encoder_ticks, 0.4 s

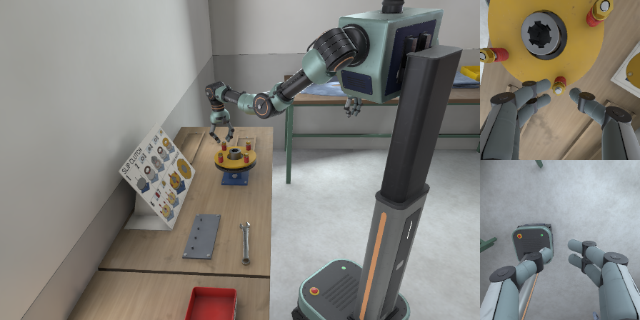R joints -8 28 121 29 -109 105, 362 -322 1040, 0 0 -100, 0 -100 0, 22, tips 0 -20 145, 12 19 146, -12 19 147. L joints 42 8 51 9 -95 -114, 612 302 1013, -4 -5 -100, 33 94 -6, 25, tips 0 22 145, 12 -21 147, -12 -20 146. Torso joints 931. Base. Camera -561 1054 1699, 70 -51 -50, -60 -80 -4
1955,2363,3427,2382,805,3239,22,0,-20,145,12,19,146,-12,19,147,2522,2139,2626,2146,966,746,25,0,22,145,12,-21,147,-12,-20,146,931,0,0,2048

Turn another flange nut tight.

1955,2363,3428,2382,805,3239,22,0,-20,145,12,18,146,-12,19,147,2456,2142,2759,2147,902,1272,29,0,23,145,12,-23,147,-12,-23,146,931,0,0,2048
